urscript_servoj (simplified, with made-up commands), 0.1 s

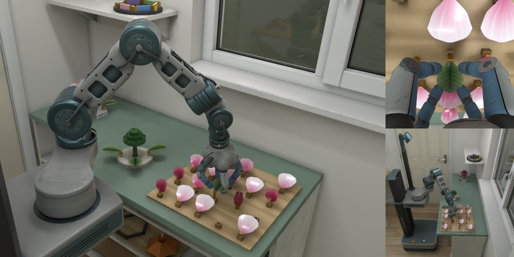R joints -41 92 35 106 -10 31 -90, 490 -183 68, 19 0 -98, 69 71 14, 44, tips 0 -32 158, 33 0 158, 0 31 158, -31 0 157. Torso joints 578. Base. Camera -369 -664 771, 73 51 -47, 59 -81 4
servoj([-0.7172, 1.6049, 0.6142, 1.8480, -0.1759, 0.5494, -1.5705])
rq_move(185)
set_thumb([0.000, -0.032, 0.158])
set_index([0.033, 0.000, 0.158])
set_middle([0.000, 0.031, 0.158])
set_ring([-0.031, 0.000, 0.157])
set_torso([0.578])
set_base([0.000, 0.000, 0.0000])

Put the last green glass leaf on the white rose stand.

servoj([-0.7165, 1.6048, 0.6080, 1.8484, -0.1771, 0.5557, -1.5698])
rq_move(208)
set_thumb([0.000, -0.024, 0.155])
set_index([0.023, 0.000, 0.155])
set_middle([0.000, 0.022, 0.155])
set_ring([-0.023, 0.000, 0.155])
set_base([0.000, 0.000, -0.0003])
